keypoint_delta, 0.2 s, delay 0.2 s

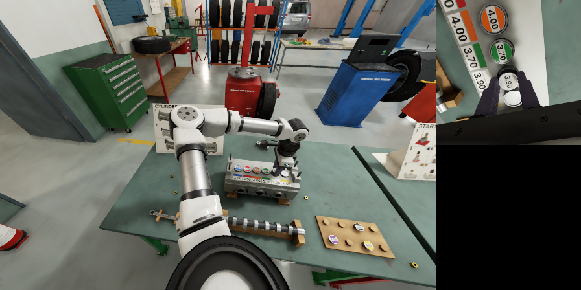R 262 532 391, -1 100 0, 14 0 99, 29. Base. Camera 1477, 0 69 72, 100 0 0

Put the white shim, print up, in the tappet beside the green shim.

R500506500503500528495500472 B500500500
